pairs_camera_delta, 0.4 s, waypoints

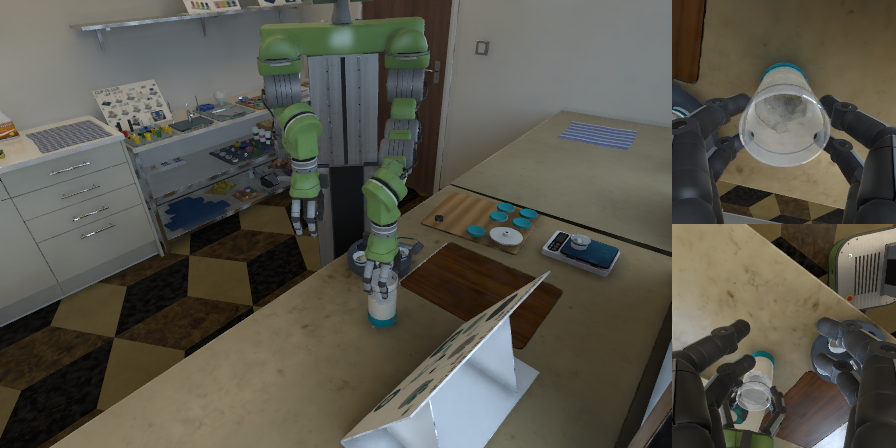R -65 -2 982, 5 84 54, 17 -54 83, 57, tips 18 -37 146, 18 36 147, -18 36 147, -18 -36 147. L 114 142 956, 5 84 53, -44 50 -75, 57, tips 19 37 146, 18 -36 146, -18 -37 146, -18 37 146. Base. Camera 759, -5 -84 -54

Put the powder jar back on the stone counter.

R: position x=+0 y=+1 z=-1 grip=+1 thumb thumb_x=+0 thumb_y=+0 thumb_z=+0 index index_x=+0 index_y=+0 index_z=+0 middle middle_x=+0 middle_y=+0 middle_z=+0 ring ring_x=+0 ring_y=+0 ring_z=+0 | L: position x=+0 y=+3 z=+2 rotation rx=+0.2 ry=+0.0 rz=+0.0 grip=+10 thumb thumb_x=+0 thumb_y=+6 thumb_z=+0 index index_x=+0 index_y=-7 index_z=+0 middle middle_x=+0 middle_y=-6 middle_z=+0 ring ring_x=+0 ring_y=+6 ring_z=+0 | base forward=+0 left=+0 turn_left=+0.0
